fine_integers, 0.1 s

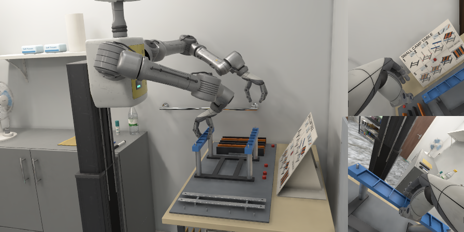R 359 247 172, 0 -1 -100, -99 10 0, 25, tips 15 29 134, 25 70 135, 7 70 135, -11 70 131. L 616 378 329, 1 0 -100, -99 13 -1, 35, tips 14 -25 134, 25 -76 136, 7 -76 136, -11 -77 131. Base. Camera 578 -1435 687, -21 95 -23, 98 20 -6
35904,24741,17223,20967,-23250,153,2504,1505,2910,13391,2511,7036,13522,651,7032,13477,-1147,7026,13126,61599,37768,32889,-20638,23586,-38,3499,1435,-2478,13385,2510,-7576,13552,676,-7618,13566,-1108,-7659,13150,0,0,0

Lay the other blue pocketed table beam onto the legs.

35920,24668,17118,20966,-23255,163,2627,1510,2838,13383,2515,7125,13517,649,7123,13473,-1146,7115,13123,61594,37776,32888,-20639,23585,-38,2064,1635,-3478,13485,2510,-7076,13552,677,-6952,13563,-1108,-7159,13150,-1,-5,0
